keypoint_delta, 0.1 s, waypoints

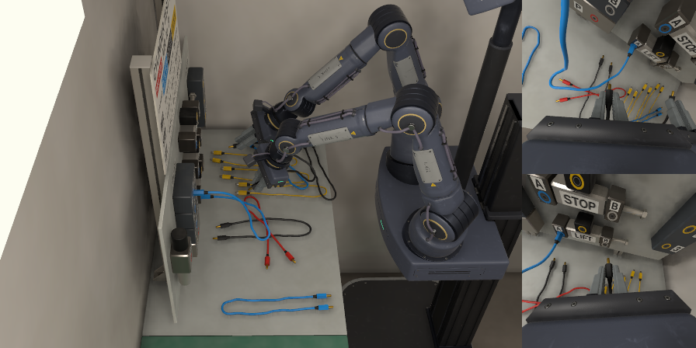R -54 1260 1391, -74 67 2, -21 -25 94, 13. L -4 1243 1205, -36 92 17, -34 -30 89, 12. Base. Camera 1466, 0 71 71, 100 0 0

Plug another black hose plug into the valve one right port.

R483548475496497548506499523 L485468469458477486442469504 B500500500
